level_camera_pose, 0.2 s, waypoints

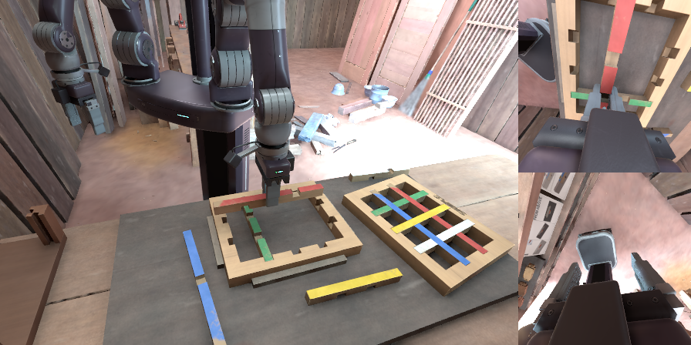R -474 357 698, 0 100 0, -89 0 46, 94. L 43 413 475, 4 100 0, 27 -1 -96, 17. Base. Camera 520, 2 58 81, 100 -4 0
R381589424500600500411500546094 L511603369504600500527499404017 B500500500

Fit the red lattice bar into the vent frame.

L514606371504600501530500405000
